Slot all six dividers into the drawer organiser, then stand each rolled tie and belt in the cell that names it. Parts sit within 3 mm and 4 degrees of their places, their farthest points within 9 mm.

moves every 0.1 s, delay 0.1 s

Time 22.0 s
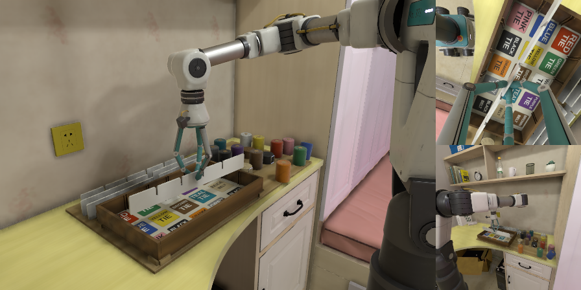C520 R482592446502600498428503569000t500492699i504504699m496504700e552500497

R501506499499495500500
hold
hold
hold
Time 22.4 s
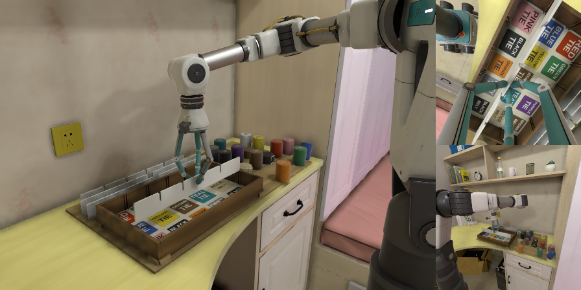C520 R482595446503600496423504564000t500492699i504504699m496504700e552501497

R501501499501500499500
R502503500
R502505500
R502506499
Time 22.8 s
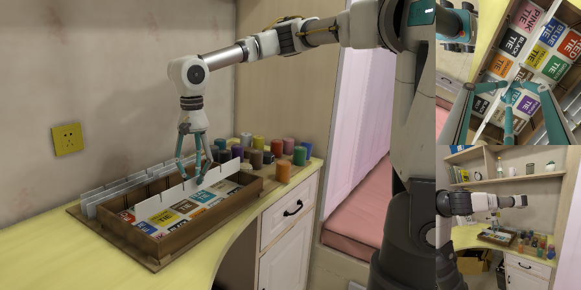C520 R483596446503600497423504564000t500492699i504504699m496504700e551501497

R501506499
R501506498
R500506499
R501506499
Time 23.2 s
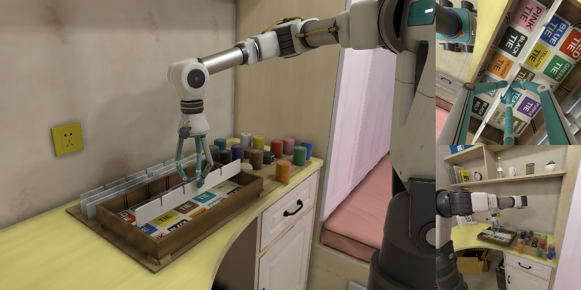C520 R483598446504600497423504564000t500492699i504504699m496504700e551502497

R501505499
hold
hold
hold
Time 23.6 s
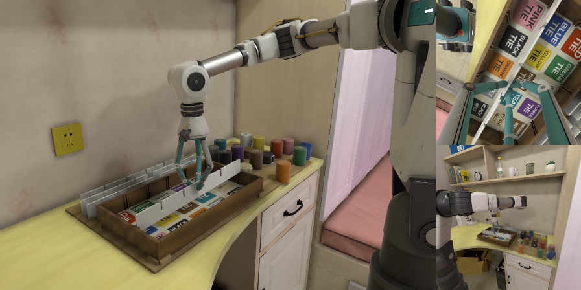C520 R483600446503600497423504564000t500492699i504504699m496504700e551503497

hold
Rt500508497i491494496m510494496
Rt500499500i500500501m500500501
Ri501500500m499500500
Rt500499500i501500500m498500500
Rt500498500i501500499m498500499
Rt500497499i502501499m498501499
Rt500491500i509504499m490505499
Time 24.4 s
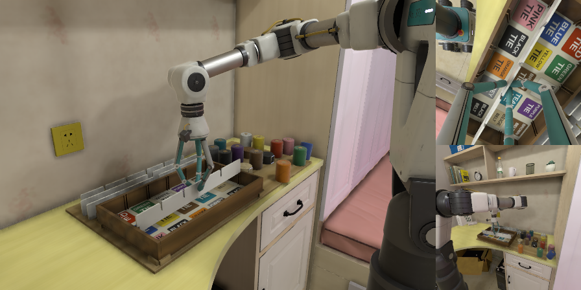C520 R483600446504600497423504564006t500489699i507506699m494506700e551503497

Rt500493500i510504500m489505500
Rt500496501i507503501m492503501
Rm498500500
R501489499t500494500i505503500m495502500
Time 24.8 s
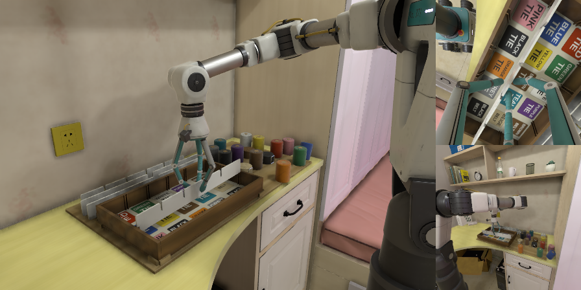C520 R483600446504600497423505564025t500482699i516510700m484510700e551503497

R502472499t500489500i509505500m491505500
R511464501501500501500t500484500i514507500m486507500
R526470503502499502500t500483500i515508500m485508500e526485511
R533486504503499503500t500484500i514508500m486508500e531489512
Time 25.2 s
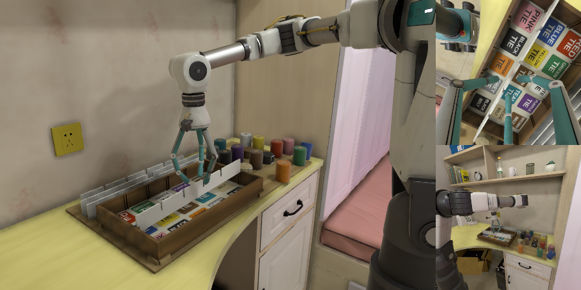C520 R485592447503600498423504564052t500467700i528516700m472516700e553501498

R527497504
R516505502i505503500
R506509500
R502516499
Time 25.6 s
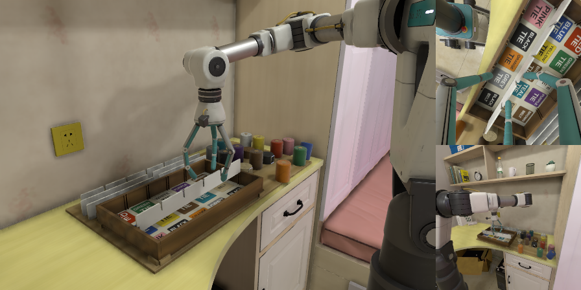C520 R493591448500600500423500563077t500455700i539522700m461522700e561498501

R501523498
R501528499
R501532499
R501526499
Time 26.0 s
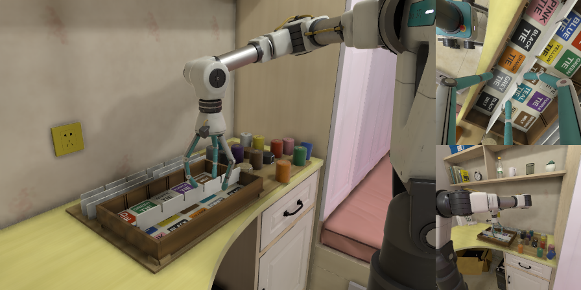C520 R493599448500600500423500564077t500455700i538522699m461523700e560501500

R501518499i502501501
hold
Ri502501501
Rm499500501
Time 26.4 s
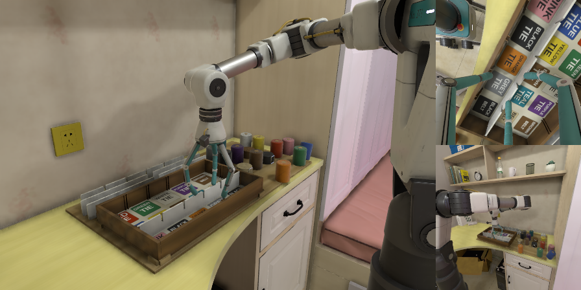C520 R493603448500600500423500563078t500454699i539522699m462523699e559503500

hold
R501503499m498500501
R500493500500501500500
R496483502500503500500t500503500i499499500m502498500
R485477509500509500500t500508500i493496500m507496500
R475476515500515500500t500512500i489494500m511494500
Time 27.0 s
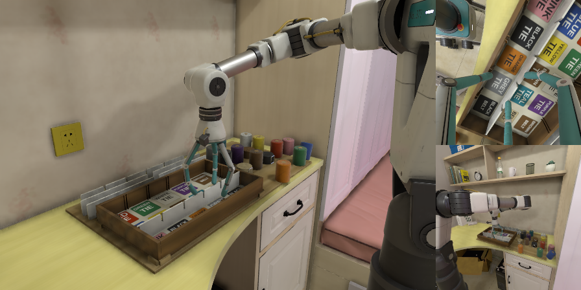C520 R492602449500600500423500564078t500455700i540523700m461522700e560503500

R470481518500518500500t500512500i490494500m511494500
R472486517500518500500t500512500i489494500m511494500
R481491511500520500500t500512500i489494500m511494500e493495498
R491495504500524500500t500512500i489494500m511494500
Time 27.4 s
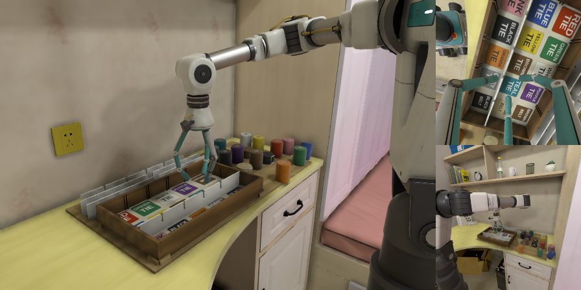C520 R483595454500600500436500577048t500470700i527516700m474515700e557501499

R498497500501533500500t500502500i498499500m502499500
R501498499501542500500t500506499i493496498m507496498
R501499499501553500500t500503500i498498500m502499500
R501499499500560500500t500505500i496498500m504498500
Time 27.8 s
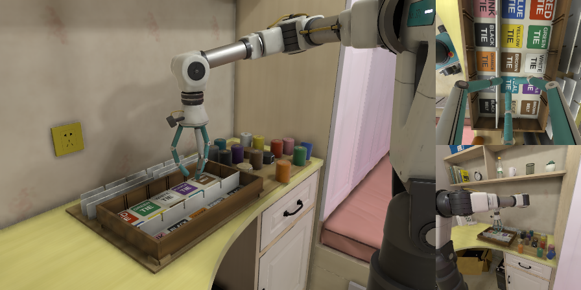C520 R481594456500600500467500595029t500479699i518511699m482510699e555500499

R501499499500565500500t500501500i499499500m501499500
R500499499500567501500t500508498i490494497m510494497e503501501
R501499499501568501500t500501500i498499500m502499500
R501499499501567500500t500505498i493496498m507496498
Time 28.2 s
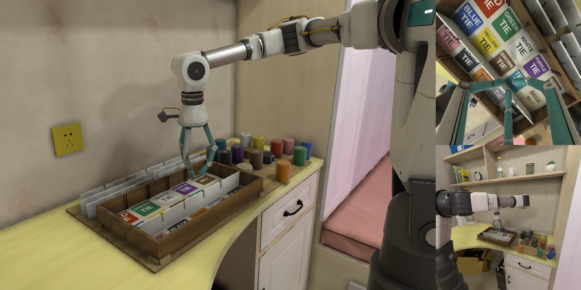C520 R481594456500600500539500592016t500486699i513507698m488507698e556501499

R501498499500562500500t500496501i504502502m495503502
R500499498500555500500t500497501
R501499499500545500500
R499499499500535500500
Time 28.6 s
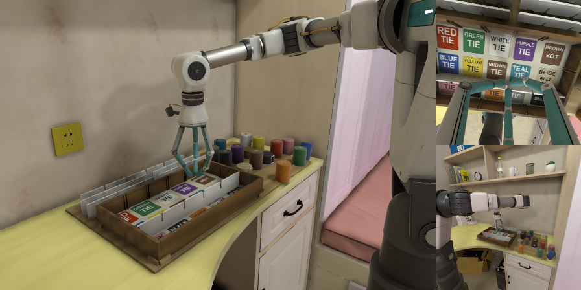C520 R481594456500600500591500542015t500485699i512507699m488507699e556502499

R491500505500526500500
R481502511500519500500e490500496
R470504518501518501500
R462506523501519501500
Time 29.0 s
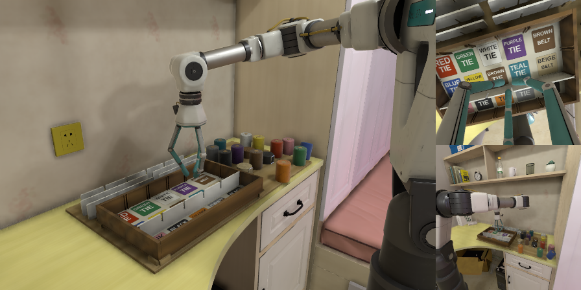C520 R478595458500600500600500507018t500485699i513507700m487508700e555503498

R458506526501520502500
R457506527500521501500
R457506527500521502500
R457506527501522501500
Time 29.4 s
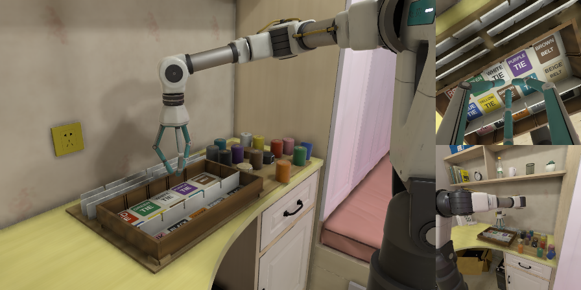C520 R465597466500600500599500484018t500484699i513507700m487508700e547504495

R457506527501522502500
R457506526501521502500
R457507526501521502500
R458506526502521501500
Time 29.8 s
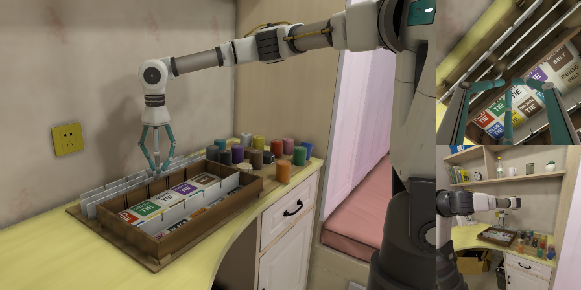C520 R449600476499600500591501460018t500484699i513507700m487508700e537507489

R462505524502519501500
R468504519502516501500
R481502512501510502500
R491500505501505501500
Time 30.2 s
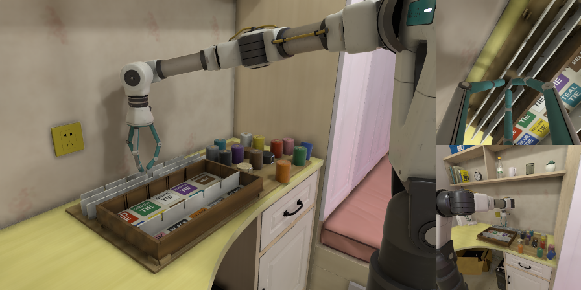C520 R436602485499600501580502440018t500484699i513507700m487508700e524509478

hold
hold
hold
hold
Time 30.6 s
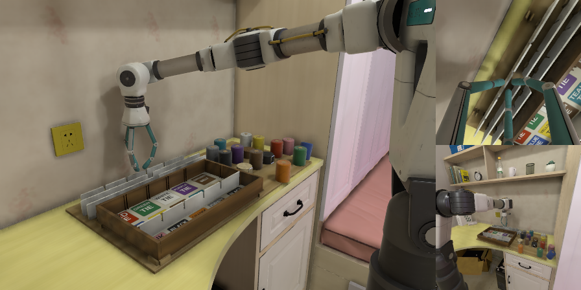C520 R433603486498600502577503437018t500484699i513507700m487508700e522510476

R502506499
R501514499500500501500t500502500i497499500m503499500
R501521499t500505500i495498500m505497500
R501521499
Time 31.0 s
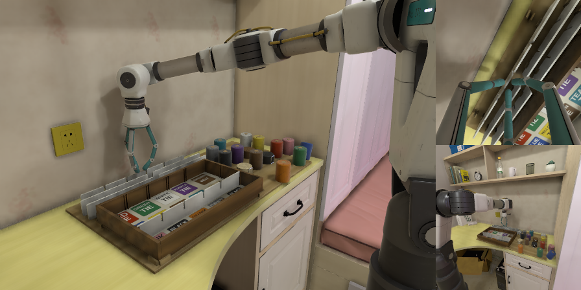C520 R433605486498600502577503437017t500485699i513507700m487508700e522511476

R501514499t500505500i495497500m504497500
R501506499t500505500i496497500m505497500
R501500498t500499500i496497500
Rt500499500i495496500m505497500
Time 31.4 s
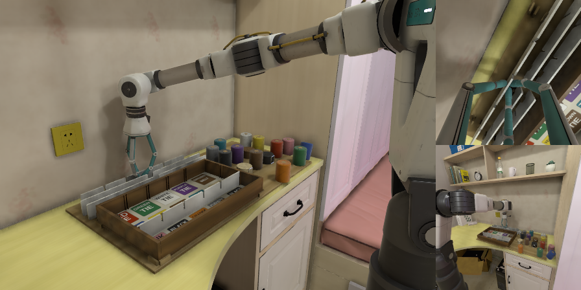C520 R433610487497600502577503437006t500490700i507505700m492505700e521514474

Rt500505498i495496497m505496497
Rt500512496i489493494m511493494
Rt500517494i482489491m518489491
R501497499t500517494i482489491m518489491
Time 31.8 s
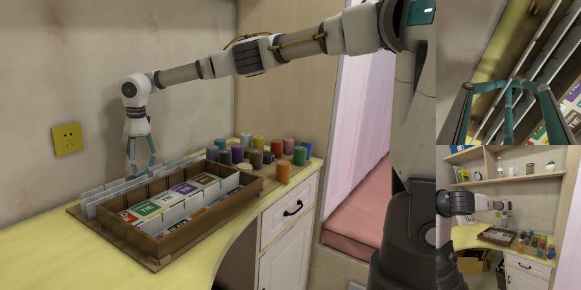C520 R433611486497600502577503437002t500490699i505503699m495503699e521514474

R501488498
R501476498
R501464499
R502458499
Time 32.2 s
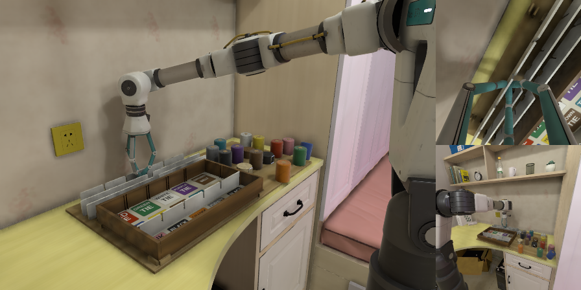C520 R433608486497600502577503437000t500492699i504504699m496504699e522512475

R502459499
R501464498
R502476499
R501487499
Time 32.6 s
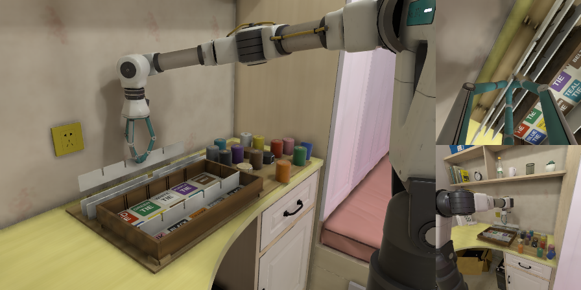C520 R433595486497600502577504437000t500492699i504504699m496504699e524506479

hold
hold
hold
R511497490
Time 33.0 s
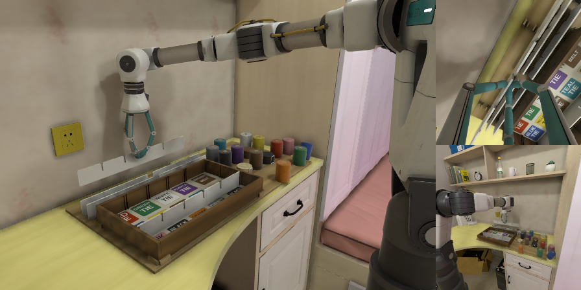C520 R433592486497600502577503437000t500492699i504504699m496504699e524505479

R521496481
R535495471499500499500
R544495464e533494526
R549497460498500498500
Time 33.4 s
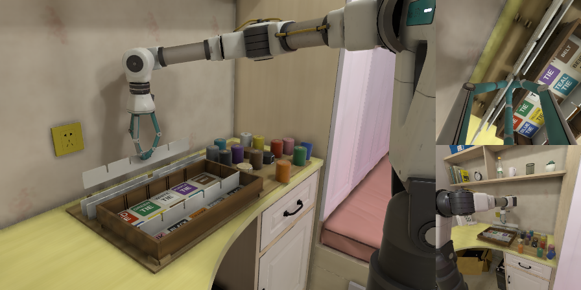C520 R440591480497600502577503437000t500492699i504504699m496504699e529504484

R551498458
R552500457
R551502458
R544506463501500501500
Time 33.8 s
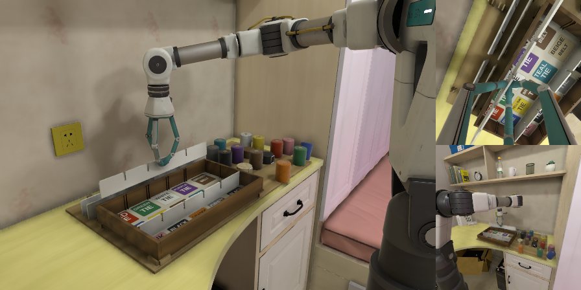C520 R457591466498600501577502437000t500492699i504504699m496504699e541502492

R535510471502500503500
R522508481
hold
hold
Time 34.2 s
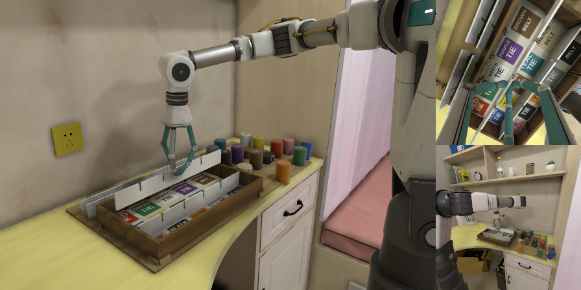C520 R468594458495600503577506437000t500492699i504504699m496504699e549503496

hold
hold
R501502499
R500504499
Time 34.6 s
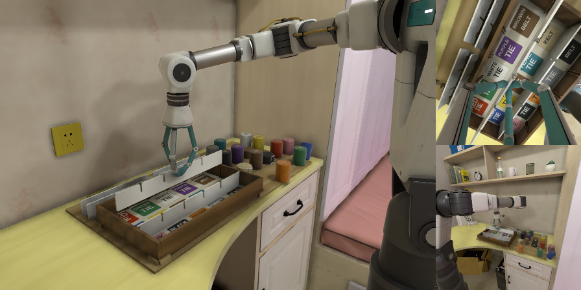C520 R469595457495600503577505437000t500492699i504504699m496504699e549503496

R500506499
R500506499
R501507499
R501507499
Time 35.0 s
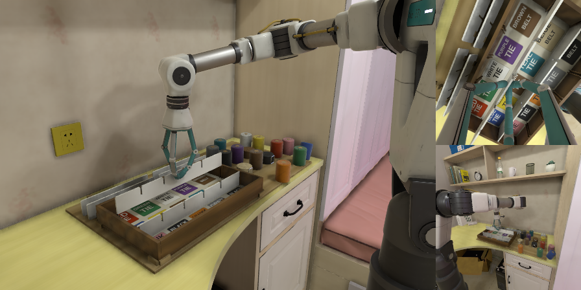C520 R468597457496600503577505437000t500492699i504504699m496504699e549504496

R501507499
R501507499
hold
hold
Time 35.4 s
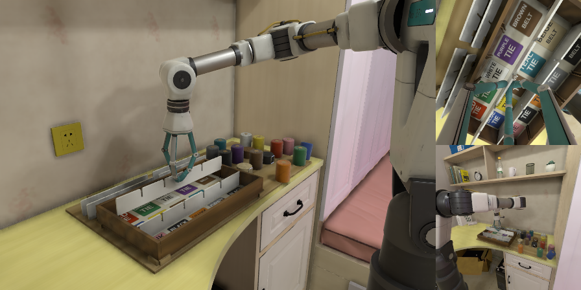C520 R469599457495600503577505437000t500492699i504504699m496504699e548505495

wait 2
Rt500512496i487491494m513491494
Rt500504499i495497498m505497498
Rt500499500i501500500m499500500
Rt500499500i501501500m499501500
Rt500498500i501501500m498501500
Rt500498500i502501500m498501500
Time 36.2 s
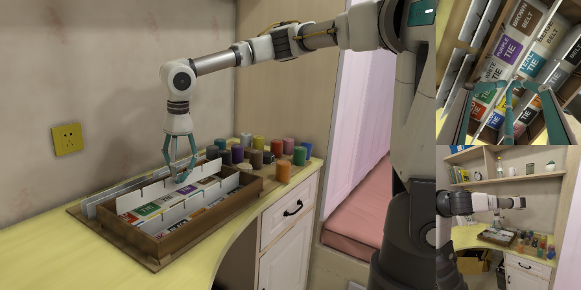C520 R469600457496600503577505437005t500490699i506505700m494505699e548505495

Rt500495500i506503500m494503500
Rt500492500i510504500m491504500
Rt500495500i508503500
hold
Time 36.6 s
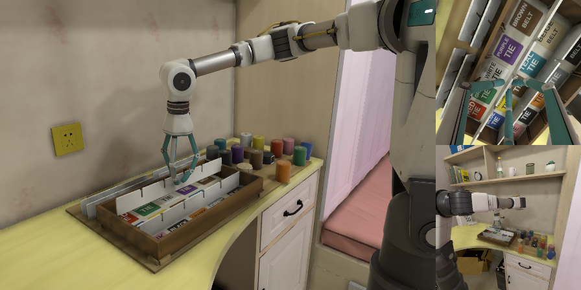C520 R469600457496600503577505437020t500483699i513509700m487509699e548505495

R500496499t500498500i502501500m497501500
R499481498t500493500i506504500m493503500
R496467497t500487500i511506500m489506500e498486501
R482466494499500498500t500484500i514508500m486508500
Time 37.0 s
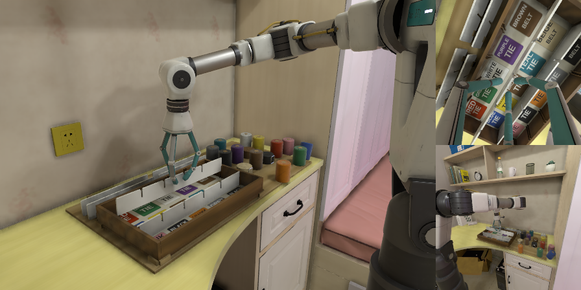C520 R468597457496600503577505437033t500477699i519511700m481511699e548505495

R470478491498500496500t500483500i515508500m485509500
R469493491498500496500t500486500i513507500m487507500
R477502494
R490507497499500499500m496502500
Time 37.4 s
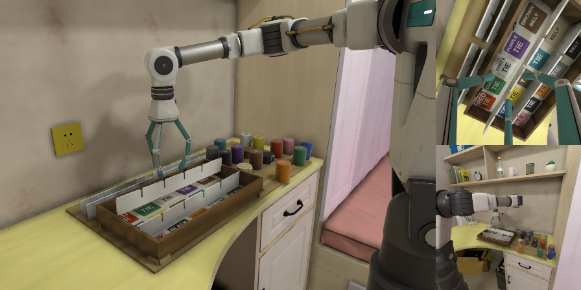C520 R460591455499600501577501437073t500457700i537521700m463521699e541502492

R498510499
R500518499
R501526499
R501531499
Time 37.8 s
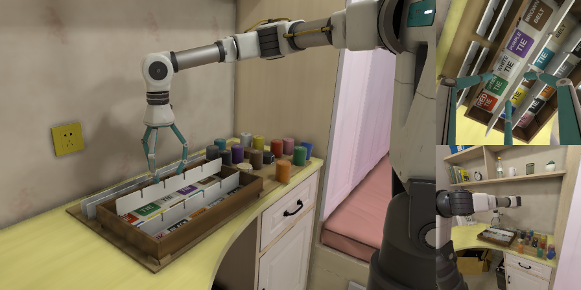C520 R458595455500600499577500437077t500455700i539522700m461522699e538503490

R501531499i501501500
R501523499
Ri502501501
Ri502501502
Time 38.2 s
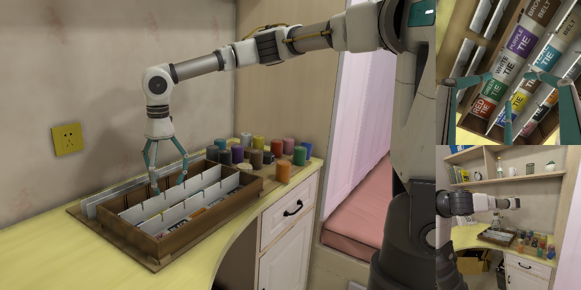C520 R458603455501600500577499437077t500455700i539522699m462523699e537508489

hold
hold
R500495500i502502501m499500501
R496486500t500503500i498499501m502499501
R480485503t500508500i493496500m507496500
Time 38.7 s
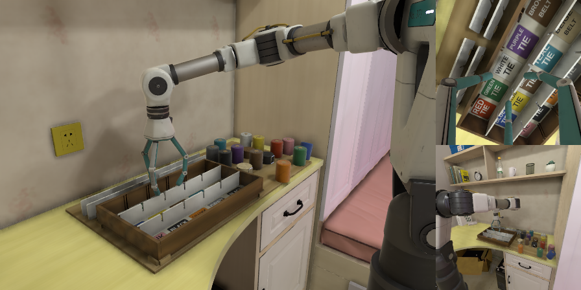C520 R458603455501600500577499437077t500455700i539522699m461523699e537508488

R462489505t500512500i490494500m510494500
R449498506t500512500i489494500m511494500
R443502507t500512500i489494500m510494500
R443504507t500512500i489494500m511494500
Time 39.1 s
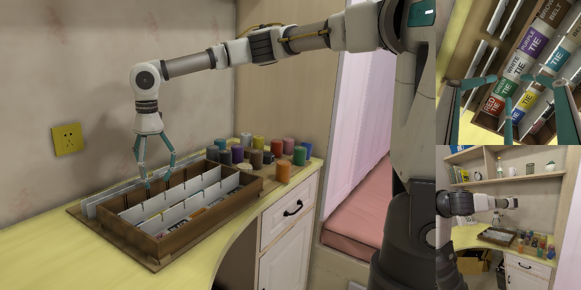C520 R447600457500600499577499437055t500467700i530517700m471517700e530507484

R445504508t500512500i489493500m511494500
R452504507t500502500i498499500m501499500
R462503505t500506499i493495498m507496498
R478501502t500503500i497498500m502498500
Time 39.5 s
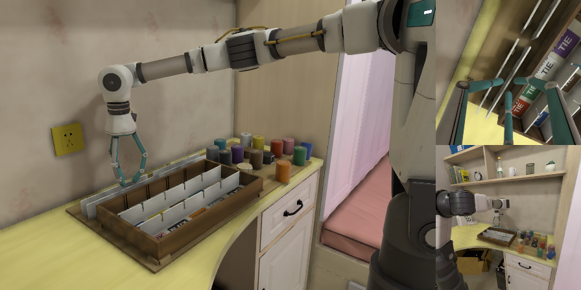C520 R428602460501600499577499437028t500481700i517510700m482511700e515510469

R491499501t500505500i496498500m504498500
Rt500501500i499499500m501499500
Rt500508498i490495497m510495497
Rt500501500i498499500m501499500
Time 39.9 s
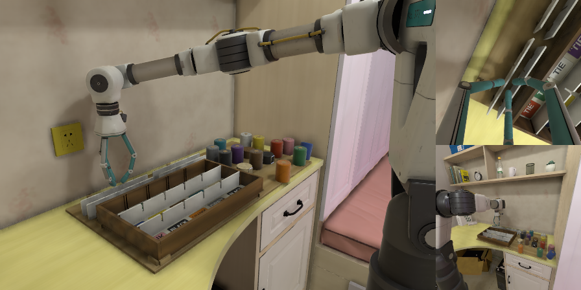C520 R422602460500600500577500437020t500484699i514508699m485509699e510511462

Rt500505498i494497498m505497498
R501503498t500496501i505503502m496502502
R501511498
R501518498t500501502i499499502m501500502
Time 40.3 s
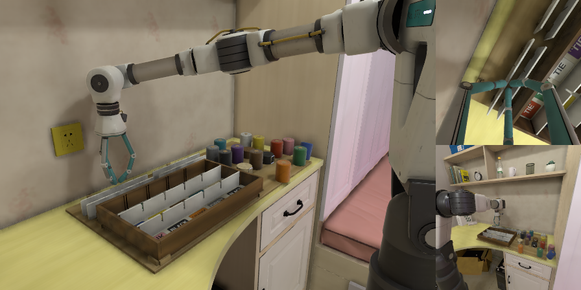C520 R422603461500600500577500437009t500489698i509505698m490506698e510511462

R501522499i496498500m503498500
R501518499t500505500i495497500m504497500
Rt500506500i495497500m504497500
Rt500502500m504498500
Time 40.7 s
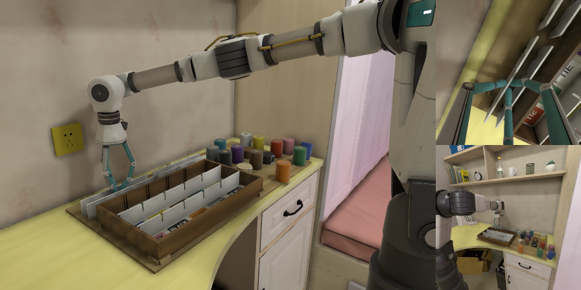C520 R422610461500600500577500437008t500490700i508505700m491505699e509514459

Rt500503499i497497499m503498499
Rt500509496i491493495m509494495
Rt500515493i485490491m515490492
Rt500516493i484489491m515489492
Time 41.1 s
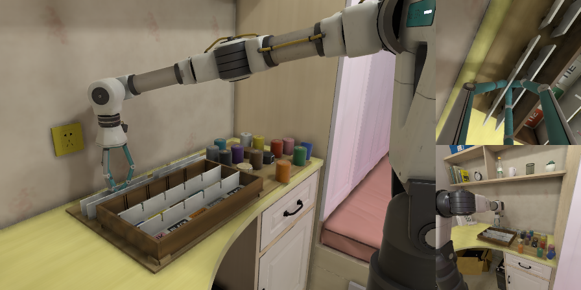C520 R422611460500600500577500437003t500491700i505504700m494504699e509515459

hold
R502493499i485488492
R502483499t500514495
R501471499
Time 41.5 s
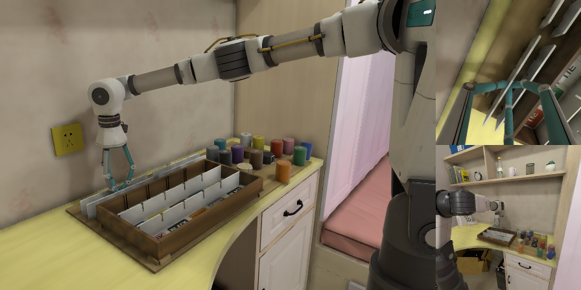C520 R422611460500600500577500437000t500492699i504504698m495504698e509515459

R501461498
R501458498
R502460499i486487492m513488493
R502469498
